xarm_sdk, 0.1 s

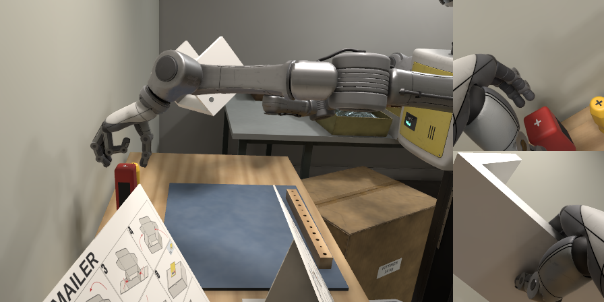R 675 -245 320, 80 36 -47, 45 16 88, 9, tips 17 38 133, 25 65 135, 6 63 135, -11 62 132. L 907 158 243, 1 -8 -100, -100 7 -1, 62, tips 12 -12 134, 26 -90 135, 7 -90 136, -11 -43 71. Base. Camera 805 1023 590, -13 -93 -35, -99 12 6
right.set_servo_cartesian([675.5, -244.9, 320.3, 118.2, -2.1, 113.0])
right.set_gripper_position(77)
right.move_thumb(16.6, 38.1, 133.1)
right.move_index(25.0, 64.6, 135.5)
right.move_middle(5.8, 62.9, 135.4)
right.move_ring(-11.4, 61.5, 131.7)
left.set_servo_cartesian([907.3, 157.8, 243.1, -179.2, -4.6, -94.2])
left.set_gripper_position(508)
left.move_thumb(12.3, -12.0, 133.8)
left.move_index(25.7, -90.3, 135.4)
left.move_middle(7.2, -90.1, 135.5)
left.move_ring(-10.9, -43.1, 71.4)
base.move(0.0, 0.0, 0.0)

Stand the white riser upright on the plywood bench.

right.set_servo_cartesian([668.8, -255.7, 323.1, 116.0, 7.8, 113.8])
right.set_gripper_position(0)
right.move_thumb(19.6, 81.2, 110.1)
right.move_index(20.4, 35.5, 120.6)
right.move_middle(5.5, 49.9, 128.9)
right.move_ring(-11.2, 54.5, 128.7)
left.set_servo_cartesian([906.9, 157.9, 244.0, -179.1, -4.7, -94.2])
left.set_gripper_position(510)
left.move_thumb(12.3, -11.7, 134.5)
left.move_middle(7.3, -90.1, 135.5)
left.move_ring(-10.9, -43.1, 71.5)
base.move(-0.1, 0.0, 0.0)
